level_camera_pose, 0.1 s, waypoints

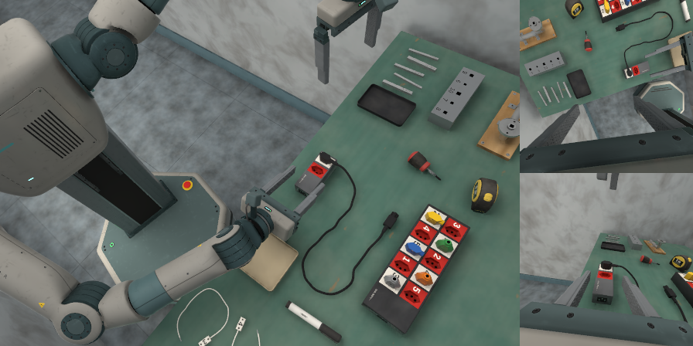R -16 818 389, 57 39 72, 78 0 -62, 74. L 92 618 575, 0 100 0, -77 0 -64, 128. Camera 893, -14 88 45, 99 15 0
R496704347557539572578500438074 L523654394500600500423500436128

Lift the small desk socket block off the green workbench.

R497707350558539572578500437074
